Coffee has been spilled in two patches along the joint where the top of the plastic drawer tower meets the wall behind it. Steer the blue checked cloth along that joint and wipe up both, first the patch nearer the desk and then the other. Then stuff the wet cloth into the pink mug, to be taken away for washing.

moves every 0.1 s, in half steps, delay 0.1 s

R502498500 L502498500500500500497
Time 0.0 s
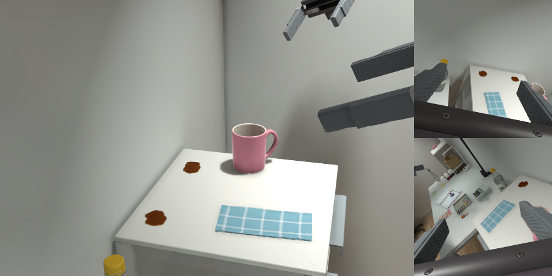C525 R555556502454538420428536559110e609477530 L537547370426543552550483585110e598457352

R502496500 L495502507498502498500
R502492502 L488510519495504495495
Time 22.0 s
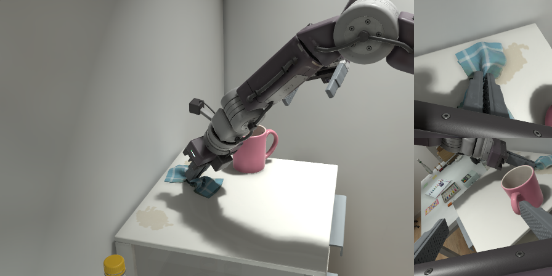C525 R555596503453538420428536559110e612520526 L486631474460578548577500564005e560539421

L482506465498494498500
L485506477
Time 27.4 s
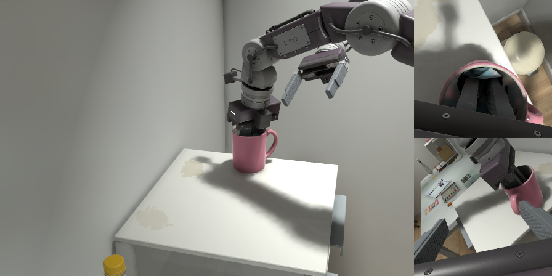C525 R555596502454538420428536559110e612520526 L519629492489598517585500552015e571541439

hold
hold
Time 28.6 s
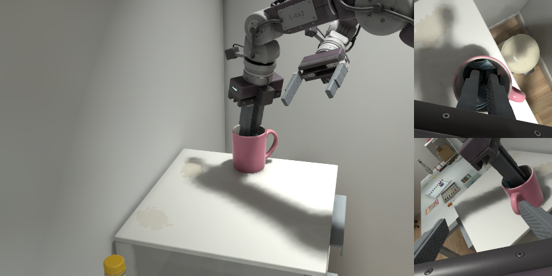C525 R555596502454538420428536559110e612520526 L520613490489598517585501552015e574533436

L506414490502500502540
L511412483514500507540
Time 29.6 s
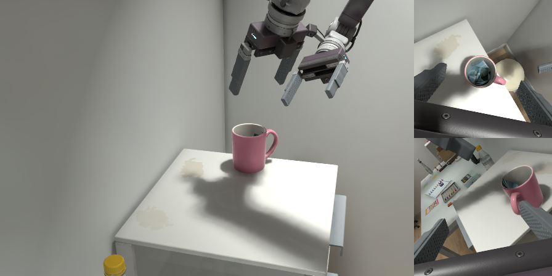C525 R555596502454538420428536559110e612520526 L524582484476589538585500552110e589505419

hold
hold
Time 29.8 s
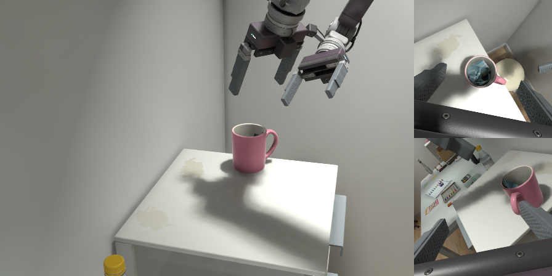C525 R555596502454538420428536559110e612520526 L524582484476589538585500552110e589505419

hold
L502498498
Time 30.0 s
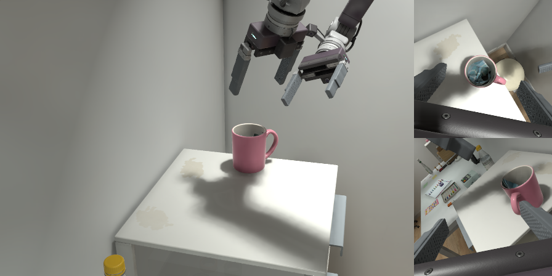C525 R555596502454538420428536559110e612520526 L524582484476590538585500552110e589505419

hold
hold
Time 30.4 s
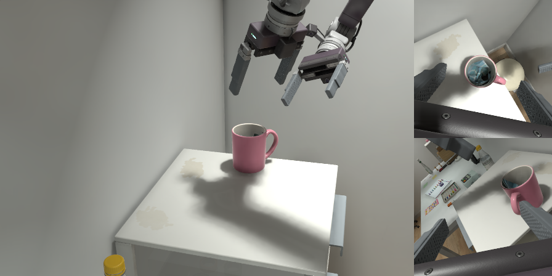C525 R555596502454538420428536559110e612520526 L524581484476590538585500552110e589505419

hold
hold
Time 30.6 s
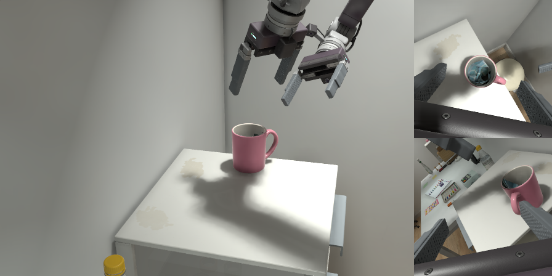C525 R555596502454538420428536559110e612520526 L524581484476590538585500552110e589505419

hold
hold
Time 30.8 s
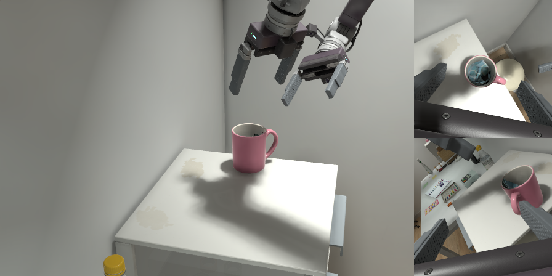C525 R555596502454538420428536559110e612520526 L524581484476590538585500552110e589505419

hold
hold
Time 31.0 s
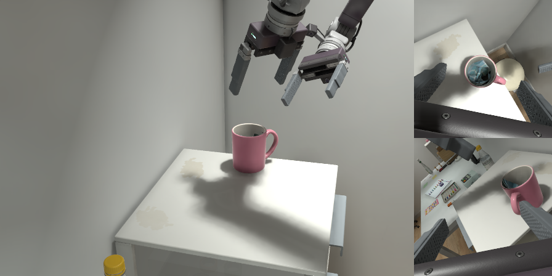C525 R555596502454538420428536559110e612520526 L524581484476590538585500552110e589505419

done
